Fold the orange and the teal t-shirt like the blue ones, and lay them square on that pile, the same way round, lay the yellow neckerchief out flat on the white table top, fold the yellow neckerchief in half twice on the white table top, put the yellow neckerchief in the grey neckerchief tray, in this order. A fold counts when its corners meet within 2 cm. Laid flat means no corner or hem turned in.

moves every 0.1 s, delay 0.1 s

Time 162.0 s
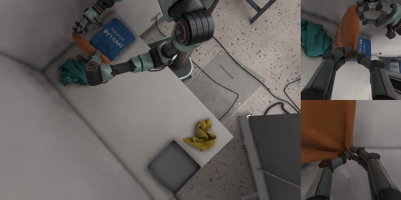C584 R407771369432514428490401490000t500492644i512506647m488507646e521743437 L429770337478575562564463568000t500512645i512496647m488495647e516742327

R500496502 L501496500497499507500
R501495501 L501494500496499510500
R501495501 L501494500496499512500
R501495501 L501495500495499513500
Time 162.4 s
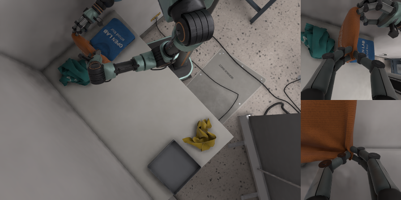C584 R407770369432514428490401490000t500492644i512506647m488507646e521743437 L429768337470575559566472569000t500512645i512496647m488495647e520743329

R500496501 L501496500495499514500
R500496501 L501496500495499514500
L501496501495499513500
R500497502 L501497501495499513500
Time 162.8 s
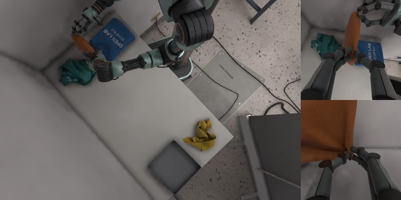C584 R407769369432514428490401490000t500492644i512506647m488507646e521743436 L429767336455572553569490572000t500512645i512496647m488495647e528745333

L501498500495500514500
L501499500495500514500
L501500500494500514500
L500501500495501513500
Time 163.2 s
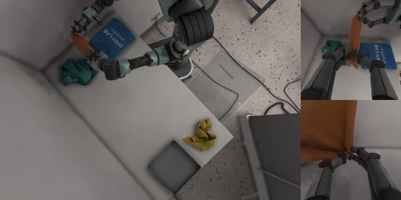C584 R407768369432514428490401490000t500492644i512506647m488507646e521743436 L428766335442566548569508572000t500512645i512496647m488495647e535745336

L500501500495501513500
L500502500495501514500
R501501501 L501502500495501513500
R501504502 L502504501495501511500
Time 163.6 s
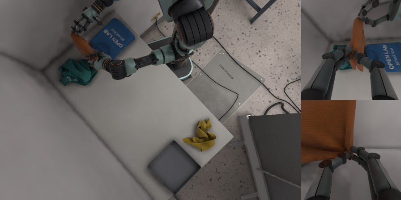C584 R407768369432514428490401490000t500492644i512506647m488507646e521743436 L427766335431557544566526570000t500512645i512496647m488495647e542745338

R501507502 L502507501497501508500
R500508502 L501509502
R500508501 L501509501499500501500
R500506501 L501507501
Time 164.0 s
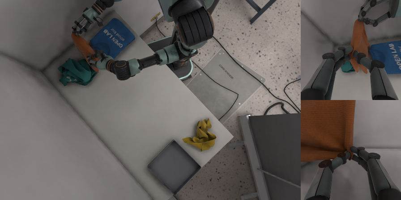C584 R407771369432514428490401490000t500492644i512506647m488507646e520743436 L428769335425551543564537568000t500512645i512496647m488495647e546745339

R501504502 L501504501
hold
L501500501
hold
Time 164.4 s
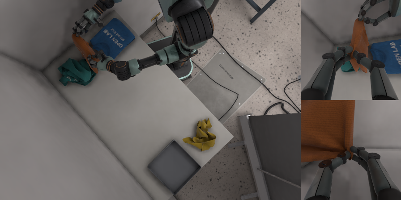C584 R407772369432514428490401490000t500492644i512506647m488507646e520744436 L427771335425551542564537568000t500512645i512496647m488495647e546745339

hold
hold
hold
hold
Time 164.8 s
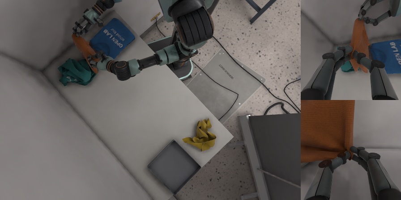C584 R407772369432514428490401490000t500492644i512506647m488507646e520744436 L427772335425551542564537568000t500512645i512496647m488495647e546745339

hold
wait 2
B492497500
B479491500
B464484500
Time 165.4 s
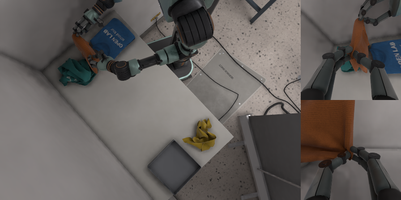C584 R407773369432515428490401490000t500492644i512506647m488507646e520744437 L428772335425551542564537568000t500512645i512496647m488495647e547745339

B454480501
B452478505
B459481506
B477489501
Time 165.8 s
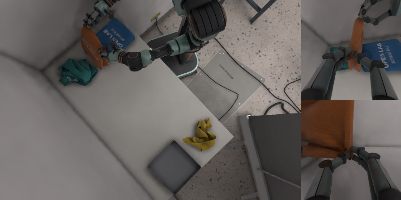C584 R424771384432513428491401490000t500492644i512506647m488507646e536743451 L445771350425551542563538568000t500512645i512496647m488495647e562744355

hold
hold
hold
hold
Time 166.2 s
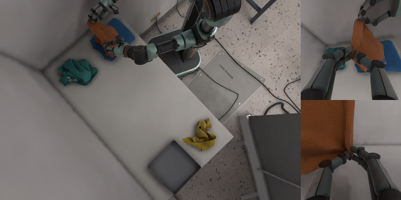C584 R424773384432515428490401490000t500492644i512506647m488507646e537744452 L445772350425551542563537568000t500512645i512496647m488495647e564745354

L511492513
hold
hold
hold
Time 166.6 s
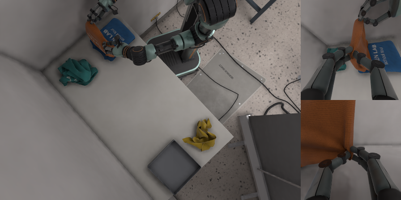C584 R426772387432513428491401490000t500492644i512506647m488507646e538743452 L447771353425551542563538567000t500512645i512496647m488495647e564745355

hold
hold
B500500500
hold
